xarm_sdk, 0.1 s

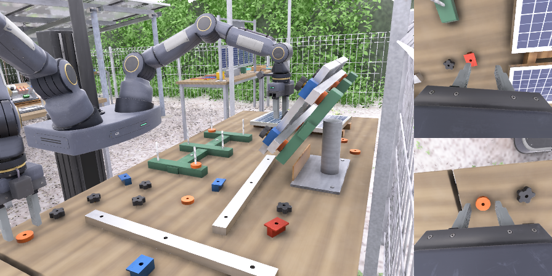R 371 -538 29, 0 0 -100, -1 100 0, 48. L 649 301 102, 0 0 -100, 26 97 0, 48. Base. Camera 990 -816 362, -49 82 -29, 86 50 -5
right.set_servo_cartesian([371.0, -538.5, 28.7, -180.0, -0.2, -179.4])
right.set_gripper_position(373)
left.set_servo_cartesian([649.1, 301.1, 102.3, 179.9, -0.1, 165.2])
left.set_gripper_position(370)
base.move(0.0, 0.0, 0.0)

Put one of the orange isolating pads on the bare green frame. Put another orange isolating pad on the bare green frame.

right.set_servo_cartesian([370.8, -538.4, 16.2, -180.1, -0.5, -179.4])
left.set_servo_cartesian([649.1, 301.0, 102.4, 179.9, -0.1, 165.2])
